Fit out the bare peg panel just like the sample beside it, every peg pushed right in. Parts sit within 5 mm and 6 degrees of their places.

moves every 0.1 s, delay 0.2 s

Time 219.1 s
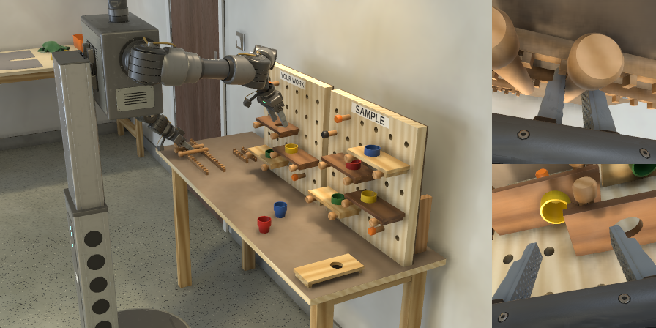C522 R530692826539590521452500588072e507624751 L436763945565569531456500590018e364663898

R485525439503491496500e521518432 L501480497
R484529440503491496500e514524431 L506468492
R484532441503491496500e505532429 L513462482500501500500
R485535445504491496500 L523461469
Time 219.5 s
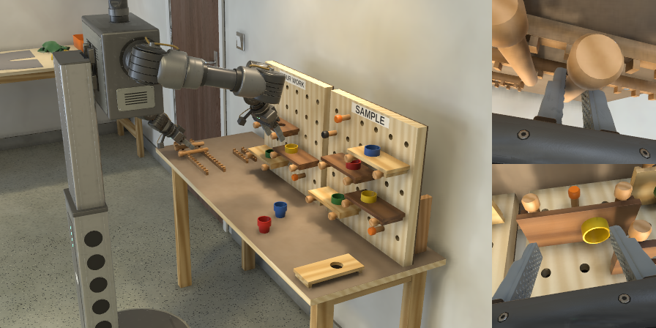C522 R525702803542586530442500581072e516631725 L437756944565569532456500590018e359657902

R487538447504491496500 L531463457
R488540449504491496500 L536465450
R487542450504491496500e480522422 L537465449e505493505
R487542450505491496500e475518427 L537466448e510498504
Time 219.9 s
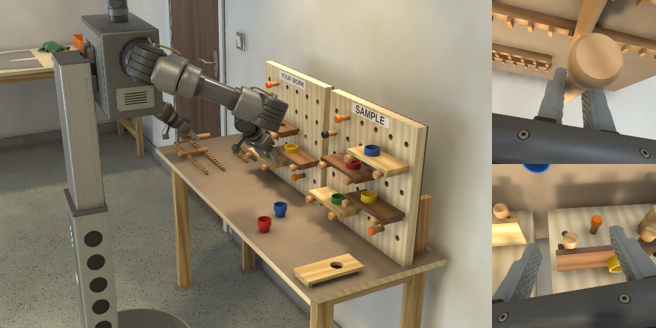C522 R519716782542582539432500574072e513644695 L447741929565569532456500590018e356649906

R487541450505491496500e472516436 L536466448
R488540450505491495500e470515446 L535467447
R488540451505491495500 L535468446
R490536456505492496500 L533469446
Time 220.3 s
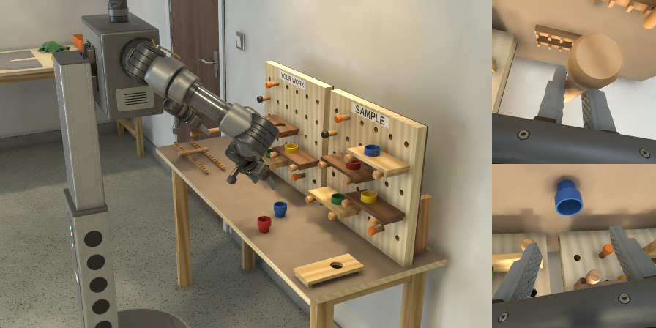C522 R513733762541578548424499565072e503650670 L461728908565569531457500590018e361650906

R491531462505493497500 L532470445
R493521471504495497500 L531471444
R494514480502497498500 L530472443e538526485
R497507490501498499500 L530472441e543528480
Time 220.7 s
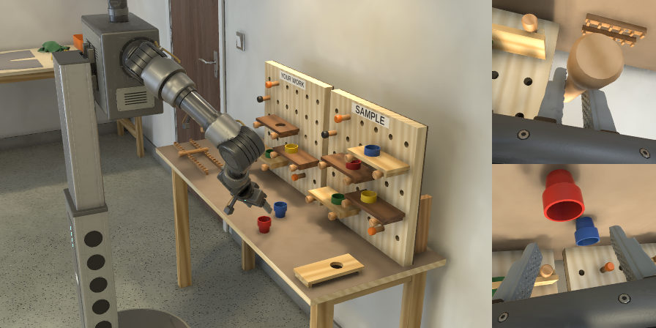C522 R509745746539572557418500558072e493654658 L474716886565569531457500590018e371658903

L529473441e544536468
L530475441e542547451
L531477442e544545444
L533478442e551532447
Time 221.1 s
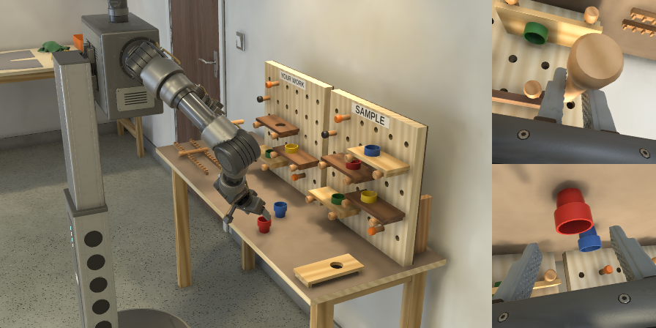C522 R509747744539572558417500556072e492655656 L486705863565569531457500590018e388672890

L537478443e558515456
R500500500 L540482444
L543484446
L546486447
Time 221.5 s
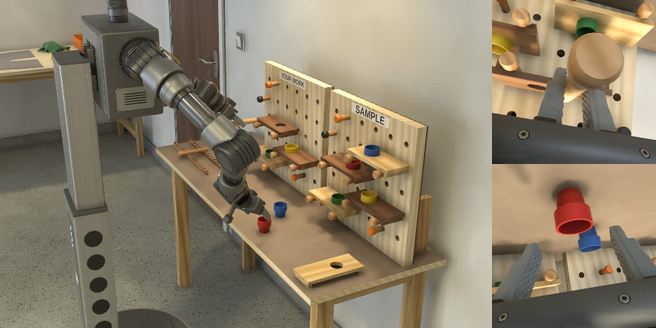C522 R509747744539572558417500556072e492655656 L500697840565569531457500590018e409681871

L547488448
L549490450
L551491451
L550492454
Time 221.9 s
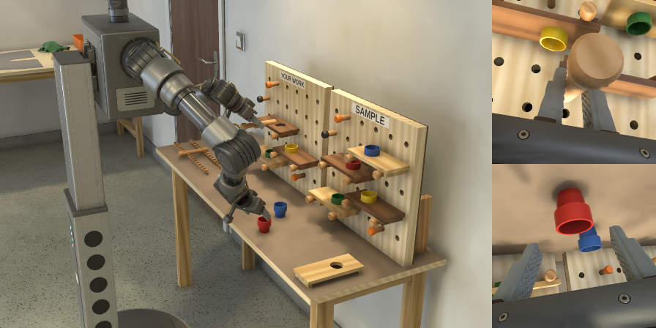C522 R509747744539572558417500556072e492654656 L519692819565569532457499590018e433675856

L549492457
L547493470
L543495485
L534498499
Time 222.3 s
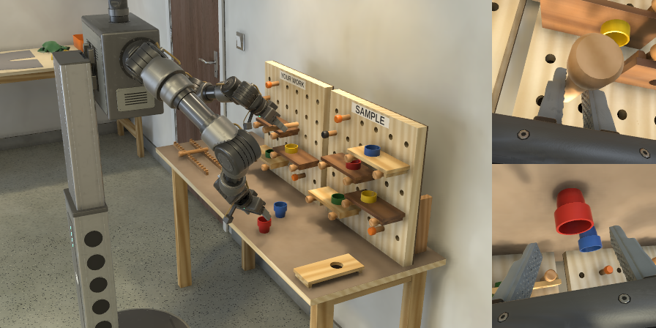C522 R509747744539572558417500556072e492654656 L538688802565569532457499590018e450663840

L525500507
L513501508
hold
L500500501
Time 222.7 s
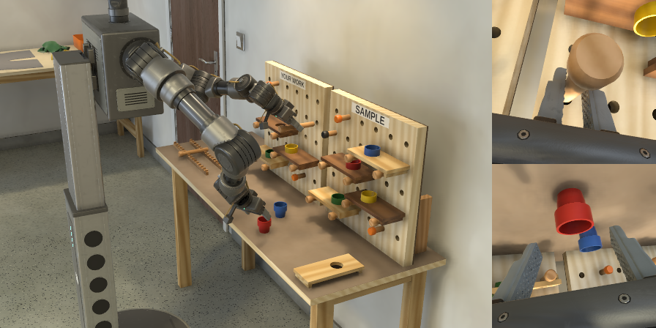C522 R509747744539572558417500556072e492654656 L549688803565569531457500590018e456657836

hold
hold
L501499501
L502499501
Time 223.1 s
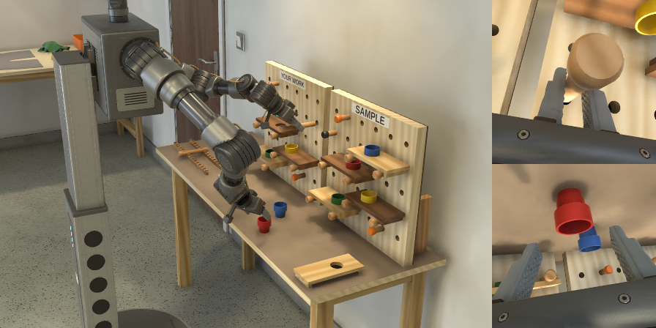C522 R509747744539572558417500556072e492654656 L549688803565569531457500590018e455657836

L503498501500499500500
L504499502
L505499503
L505500503
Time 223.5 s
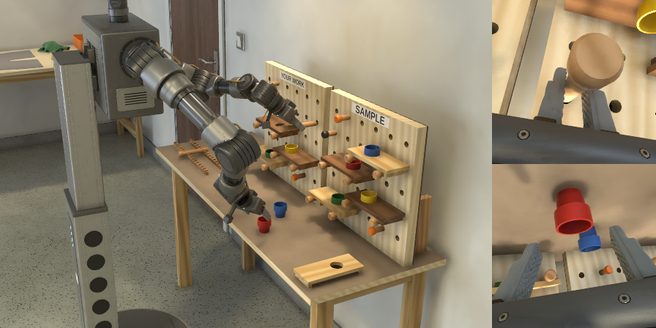C522 R509747744539572558417500556072e492654656 L550687803565569532456500590018e456656836

L505500503
hold
hold
L500500500
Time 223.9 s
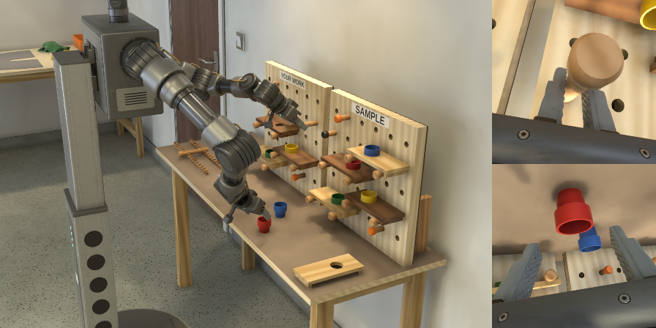C522 R509747744539572558417500556072e492654656 L552688804565569532456500590018e457655835

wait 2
L505500502
L509500505
L512500506
R501501501 L512500506
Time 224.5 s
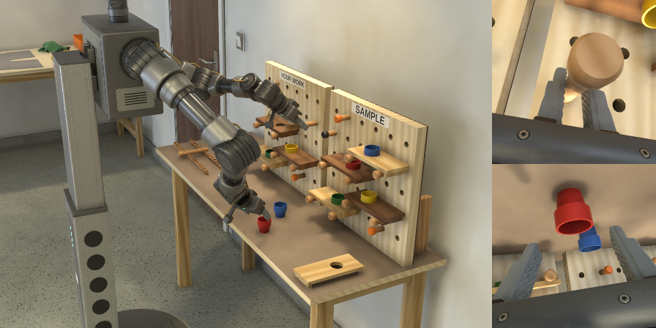C522 R509747744539572558417500556072e492654656 L554688805565569532456500590018e458654835

R503507506 L511500506
R507514511 L510500506
R509519516
R511521517e505513524 L503500502
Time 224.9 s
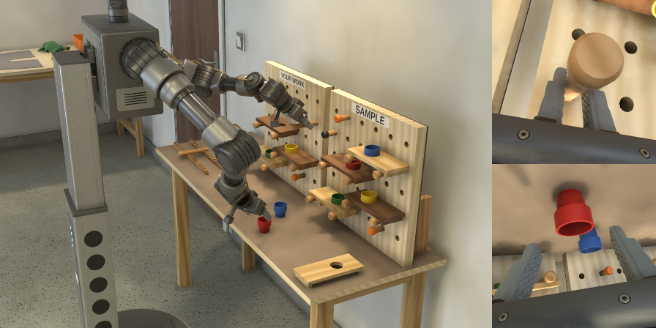C522 R510749746539572558417500556072e492656659 L558688807565569532456500590018e459651834

R509519516
R509516513499500500470 L502500501500500500516
R506510508
L501500501
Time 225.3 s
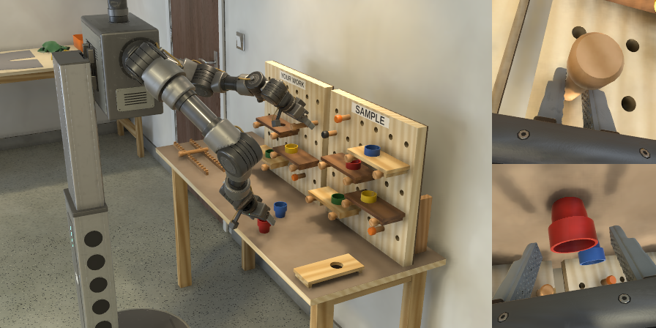C522 R514757752539572558417500556072e494661667 L559687807565569532456500590018e460651834

hold
R500500500
hold
L498498499
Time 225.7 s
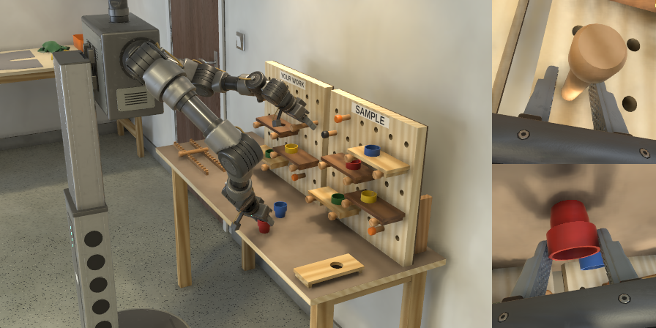C522 R515758753539572557417500556048e494662669 L559688808565569532456500590034e460650834

R499500500500500500493 L494493497
R500499500500500500504 L488486495
R500490500 L479478494
R500480501 L472472497500500500504
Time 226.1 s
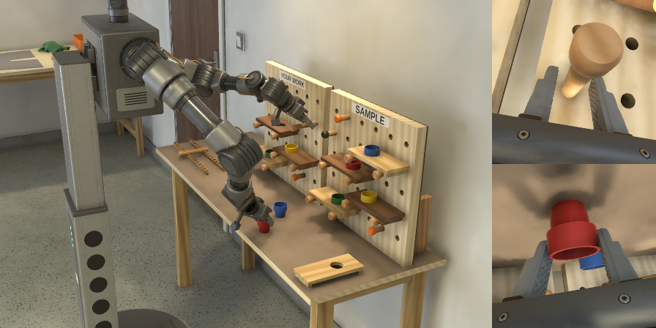C522 R515758753539572557417500556048e494662668 L557685807565569532456500590034e459652834

R500470506 L468471509
R501466512500501500500 L467477523
R501465527e513487508 L465494534
R501465542501501500500e517491521 L463511539
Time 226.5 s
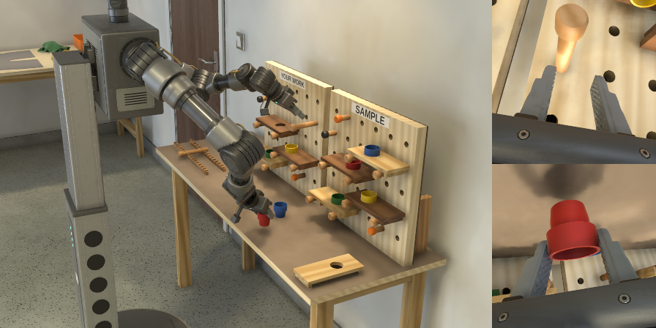C522 R515748754539572557417500556048e496657665 L545674809565569531457500590038e453659839

R500463553501501500500 L458525545
R499461557 L454532549
R499458559500502499500 L451535551
R498458559e519492548 L451535550e442525538
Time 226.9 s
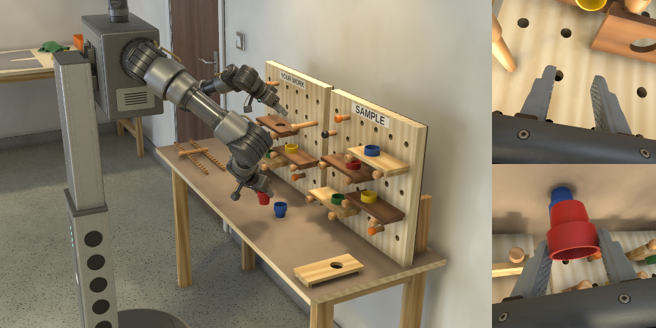C522 R515733773540571557418500558048e503654675 L529682826565569531456500590038e437672852

R498458559e518489552 L451535550e441518540
R499459559500501500500e515489555 L452534549e440508544
R499460558500502500500e510490558 L452535550e441495552
R498459558e506490561 L452535549
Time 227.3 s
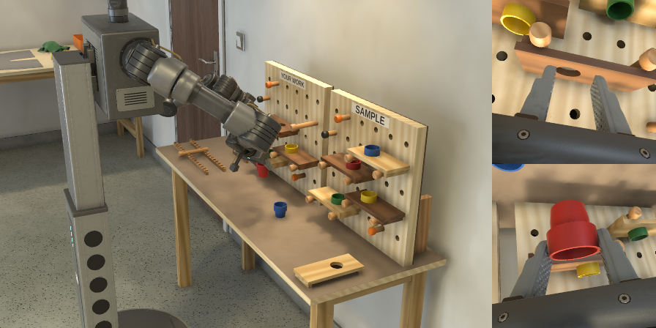C522 R515717797542571557419500559048e510651695 L510696846565569532456500590038e414680869

R498458558500502500500e502490563 L452535549
R499459558500502499500e498488564 L452535549499500500500
R501460558e494485564 L451536551
R505462557500501499500e492481560 L451535551
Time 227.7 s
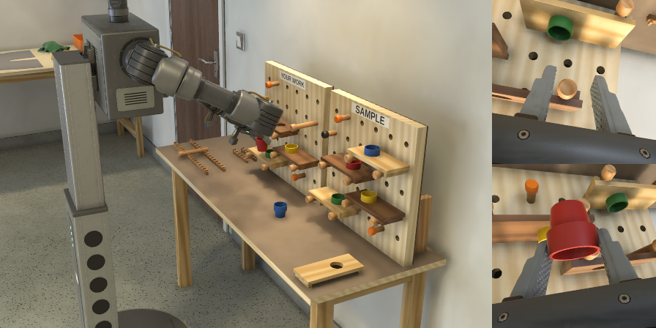C522 R514700820544570556421500561048e511647720 L491710865565569532456500590038e394666895

R516469552500502500500e493478550 L451534550
R529478547e494476540 L451533550
R538489538e495480529 L451534550
R537500528501500499500e495487521 L453534549
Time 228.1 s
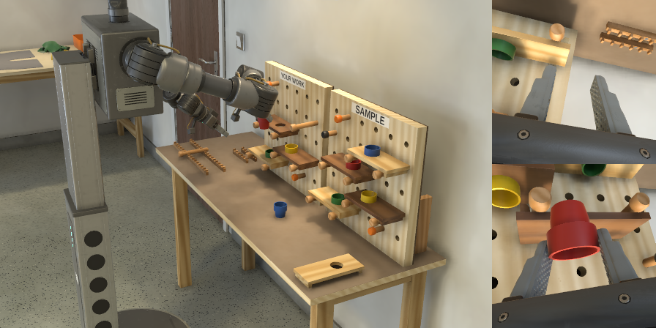C522 R520688842545571555422501563048e508638741 L472724886565570531456501590038e375654905

R531507518 L453535549
R523508511 L452534548
R513506504 L452534548
L452533548e486494500
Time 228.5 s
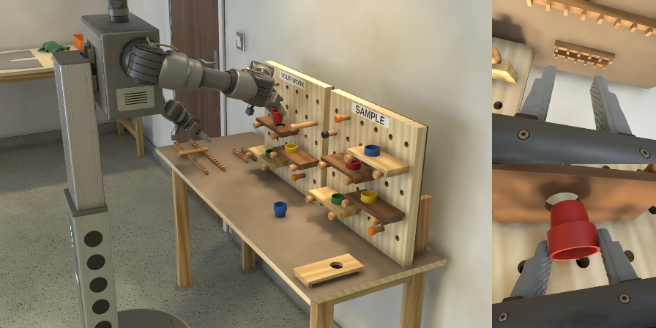C522 R532689851545570555422501563048e506634748 L453738906565570531456501590038e362648907

L458529543
L464523537
L474517527
L482511518
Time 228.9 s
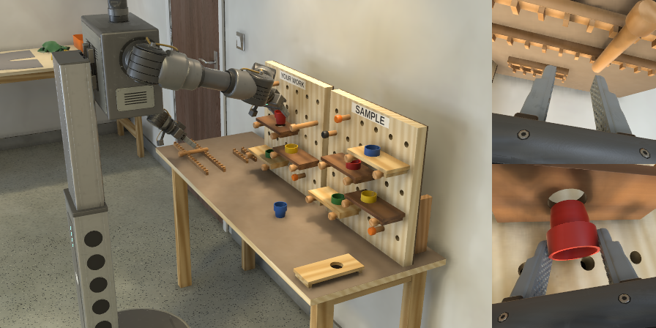C522 R534690851546570555422501563048e506635748 L436749923565569531457501590038e358647907

L491505509
hold
hold
hold
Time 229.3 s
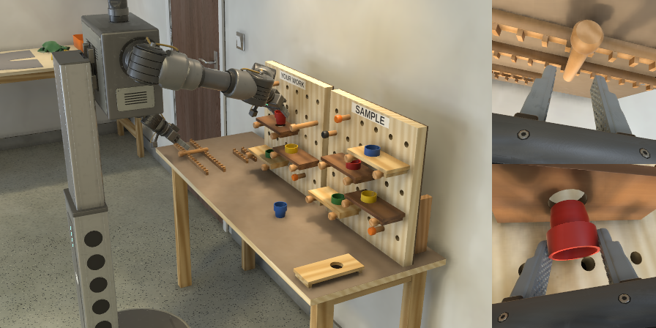C522 R534690851546570555422501563048e506635748 L431752928565570531456501590038e357648906

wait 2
R499501500499501500500
R498502501
R498504501
R499506500
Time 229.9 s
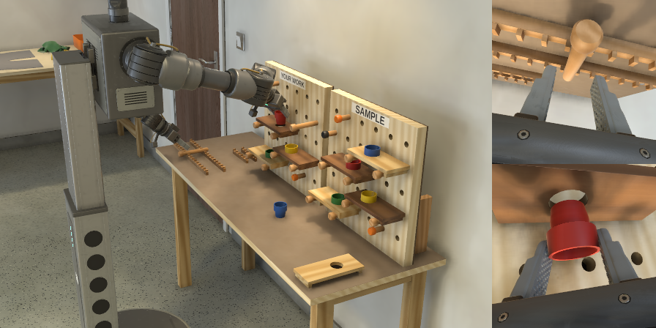C522 R534690851546570554423501564048e506635749 L431752928565570531456501590038e357648906

R500507499
R500506499
R500504500
R500502500
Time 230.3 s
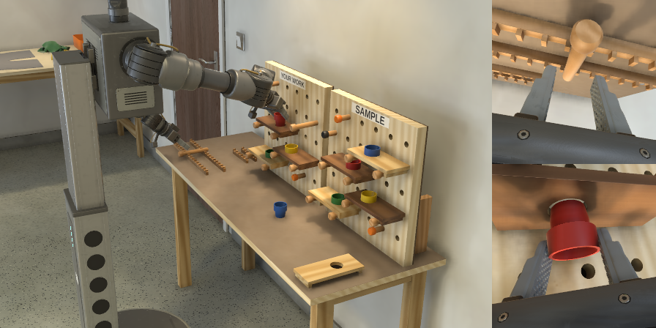C522 R533693851546570554423501564048e505636749 L431752928565570531456501590038e357648906

hold
hold
R500505500 L506507503
R501510499 L513513506
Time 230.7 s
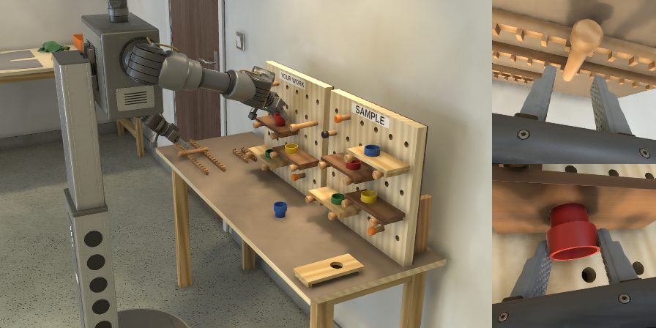C522 R533693851546570554423502564048e505636749 L431752928565570531456501590038e357648906

R501513500 L519519508
R501512500 L519520509
R500508500 L518519508
L514515507500500501462
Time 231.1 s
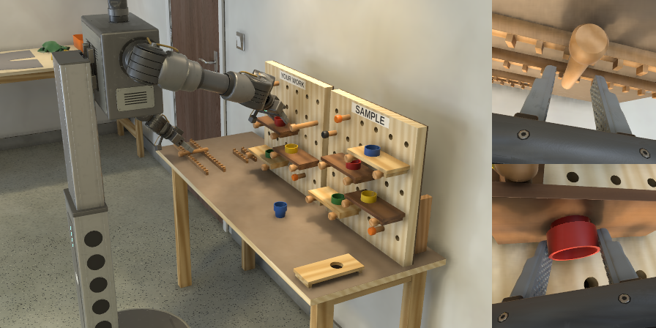C522 R534698851546570554423501564048e504638749 L437759931565569531456501590038e362655903

L508509504
R500500499500500500518 L504504502
hold
L500500499
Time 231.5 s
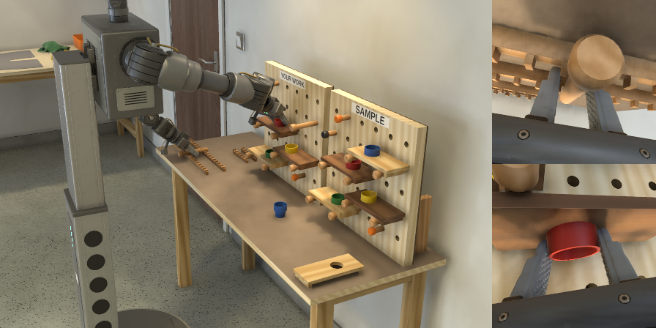C522 R534698851546570554423502564048e504639749 L441763934564570531457500590018e367660901

hold
hold
hold
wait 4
R499499499 L500498500
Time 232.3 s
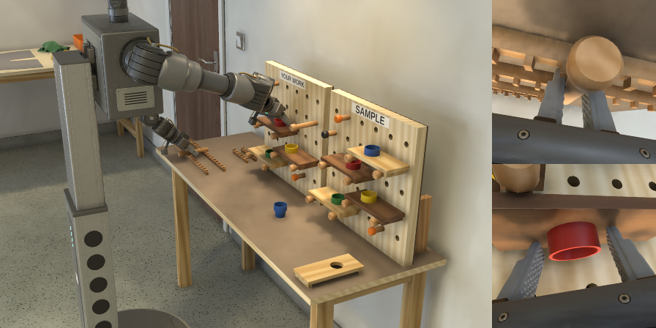C522 R534698851546570554423502564066e504639749 L441763933564570531456500590018e367660901

R495493494 L500490499
R491487488 L501479498
R487483477e513497478 L504467491
R486484465500501500479e515498470 L509459481
R490495452499503501500e515505461 L516456467
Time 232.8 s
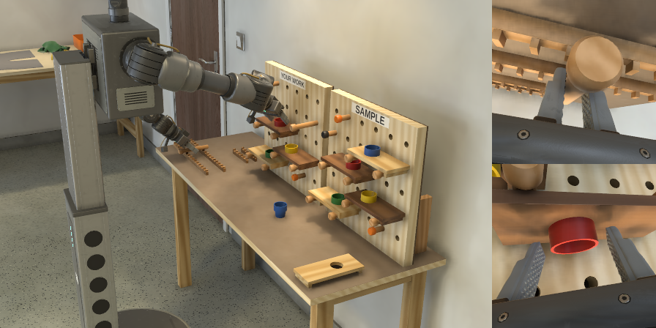C522 R530694847546570554423502564066e506638744 L442756932564570531456500590018e364654904

R495508442499504501500e512512453 L521456455e495477511
R499519435499505502500e510516446 L524457448e500485508
R500523432499505502500e507515442 L526457446e503490505
R500525432498505502500e504514441 L527459446e507498502
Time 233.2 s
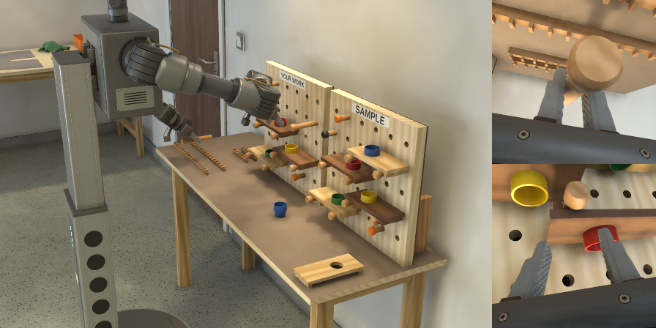C522 R527695825548571551426501567045e512642726 L449739916564570531456500590018e361644909

R500525431498505502500e501511440 L528459446e512504500
R502524432498505501500e498508439 L530462446e519511498
R504525432499505501500e495505438 L533464446e526516496
R507525433499505502500e492503438 L536467446e534520492
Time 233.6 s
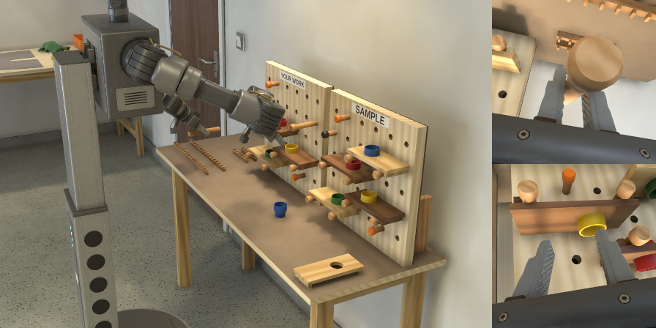C522 R528705798550573547431501572045e512646702 L460723895564570531456500590018e365645909

R509525435499505502500e489500440 L537469448e540523489
R510523441499505502500e487498448 L535474452e541525486
R510520447499504501500e487497455 L533478457e535536475
R511519451499504501500e487496460 L533481460e528556457
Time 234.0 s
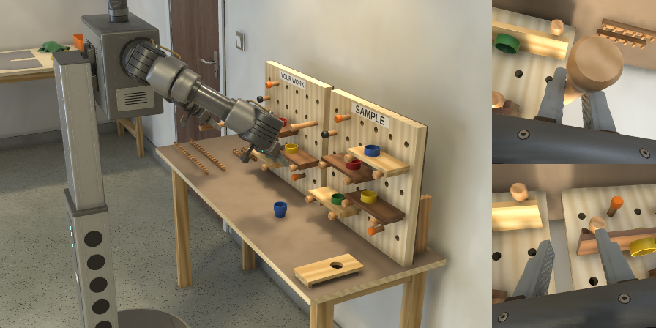C522 R531715773551575542436501577045e508647679 L474711874564570531456500590018e380654906

R511518453499504501500 L532483462500500500500e520568441
R512519452499504501500 L531484463e522559438
R516520448499504501500 L534481459e535540445
R519523442499505502500 L541477454e554520455
